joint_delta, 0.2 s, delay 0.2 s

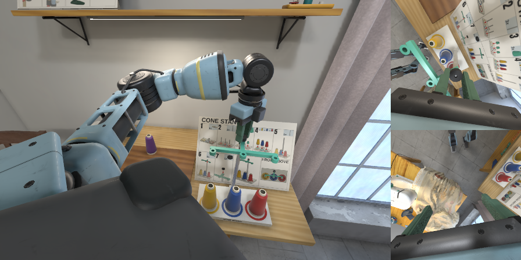R joints 127 33 -74 96 -65 115 -108, 402 -159 498, 0 0 -100, 0 100 0, 110. L joints 110 54 -83 98 95 -101 -43, 479 317 320, 1 1 -100, 100 6 1, 27. Torso joints 494. Base. Head 53 34. Camera 98 70 636, 50 66 -56, 80 -61 0

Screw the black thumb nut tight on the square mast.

L490501513500491497021473 B500500500
